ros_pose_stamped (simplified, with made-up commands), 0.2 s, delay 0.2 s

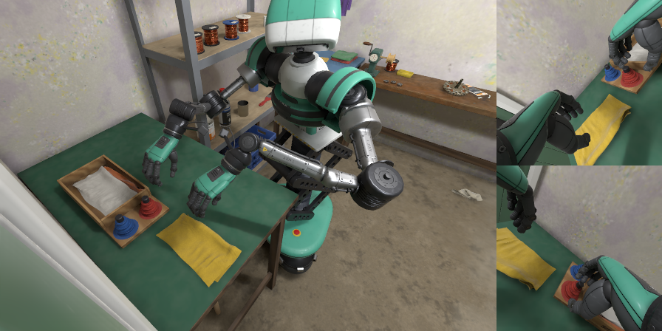R 635 23 922, 17 7 -98, 91 38 18, 40, tips 15 19 124, 21 74 125, 4 74 125, -13 75 122, -27 77 110. L 577 195 929, 20 0 -98, -98 1 -20, 39, tips 15 -20 124, 21 -74 125, 4 -74 125, -13 -75 122, -27 -77 109. Base. Camera 711 634 1488, -39 -62 -68, -84 55 -1
right_pose: {position: {x: 0.6350, y: 0.0227, z: 0.9220}, orientation: {x: 0.550, y: 0.830, z: 0.074, w: 0.053}}
right_gripper: {position: 0.0400}
right_thumb: {thumb_x: 0.0150, thumb_y: 0.0194, thumb_z: 0.1243}
right_index: {index_x: 0.0210, index_y: 0.0743, index_z: 0.1252}
right_middle: {middle_x: 0.0043, middle_y: 0.0745, middle_z: 0.1252}
right_ring: {ring_x: -0.0126, ring_y: 0.0749, ring_z: 0.1215}
right_little: {little_x: -0.0273, little_y: 0.0770, little_z: 0.1096}
left_pose: {position: {x: 0.5765, y: 0.1953, z: 0.9287}, orientation: {x: -0.700, y: 0.706, z: -0.072, w: 0.071}}
left_gripper: {position: 0.0394}
left_thumb: {thumb_x: 0.0147, thumb_y: -0.0196, thumb_z: 0.1243}
left_index: {index_x: 0.0212, index_y: -0.0739, index_z: 0.1255}
left_middle: {middle_x: 0.0036, middle_y: -0.0741, middle_z: 0.1252}
left_ring: {ring_x: -0.0127, ring_y: -0.0750, ring_z: 0.1216}
left_little: {little_x: -0.0274, little_y: -0.0770, little_z: 0.1095}
base: {forward: 0.0000, left: 0.0000, turn_left: 0.000}

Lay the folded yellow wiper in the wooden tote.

right_pose: {position: {x: 0.6170, y: 0.0777, z: 0.8966}, orientation: {x: 0.522, y: 0.851, z: 0.051, w: 0.034}}
right_gripper: {position: 0.0403}
right_thumb: {thumb_x: 0.0152, thumb_y: 0.0189, thumb_z: 0.1243}
right_index: {index_x: 0.0209, index_y: 0.0739, index_z: 0.1252}
right_middle: {middle_x: 0.0044, middle_y: 0.0746, middle_z: 0.1252}
right_ring: {ring_x: -0.0125, ring_y: 0.0744, ring_z: 0.1215}
right_little: {little_x: -0.0272, little_y: 0.0772, little_z: 0.1096}
left_pose: {position: {x: 0.5539, y: 0.2508, z: 0.9028}, orientation: {x: -0.731, y: 0.678, z: -0.046, w: 0.053}}
left_gripper: {position: 0.0393}
left_thumb: {thumb_x: 0.0149, thumb_y: -0.0197, thumb_z: 0.1243}
left_index: {index_x: 0.0212, index_y: -0.0740, index_z: 0.1254}
left_middle: {middle_x: 0.0036, middle_y: -0.0742, middle_z: 0.1252}
left_ring: {ring_x: -0.0127, ring_y: -0.0753, ring_z: 0.1216}
left_little: {little_x: -0.0273, little_y: -0.0774, little_z: 0.1095}
